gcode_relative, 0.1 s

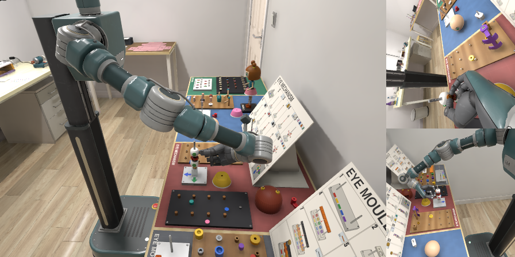R 421 -202 106, -99 -9 -12, 0 81 -59, 2, tips 17 33 107, 19 57 109, 7 45 63, -10 43 56, -22 42 51. Base. Camera 473 -872 615, -8 85 -52, 100 8 -4

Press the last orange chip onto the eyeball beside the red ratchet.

G91 G1 X0.0 Y0.0 Z0.0 A0.0 B0.0 C0.0 S0.3
